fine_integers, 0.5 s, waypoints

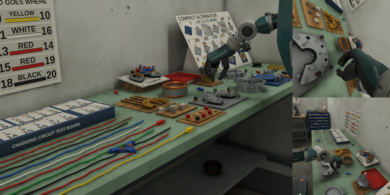R 545 -374 65, 19 -21 -96, 80 60 3, 13, tips 16 32 122, 23 60 124, 6 60 123, -9 40 65, -21 39 59. Base. Camera -178 815 368, 66 -71 -27, -74 -67 -4
54471,-37372,6490,12787,25645,-1528,1301,1586,3186,12234,2305,5974,12390,610,6000,12349,-948,4035,6465,-2125,3918,5893,0,0,0

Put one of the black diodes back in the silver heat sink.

54569,-37562,5966,15188,27018,-312,2159,1500,2830,12419,2403,6480,12494,611,6510,12550,-1046,4031,6571,-2155,3944,5950,11,8,3
